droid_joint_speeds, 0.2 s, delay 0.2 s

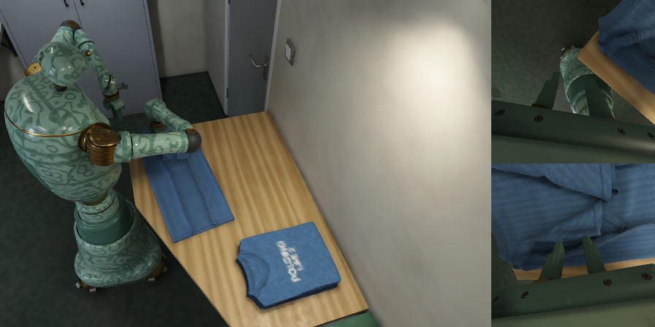R joints 78 22 -98 109 101 -99 133, 364 -44 92, 0 0 -100, -22 -97 0, 30. L joints 105 48 -127 141 92 -78 120, 282 194 127, -1 -1 -100, 5 -100 1, 40. Torso joints 380. Base. Camera -190 -1143 1381, 46 44 -77, 74 -67 5

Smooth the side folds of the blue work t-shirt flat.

[-0.26, -0.03, -0.07, -0.17, -0.32, 0.17, -0.20, 0.73, 0.00, -0.02, 0.01, -0.01, 0.01, 0.00, 0.01, 0.63, -0.001, 0.000, 0.000, 0.00]
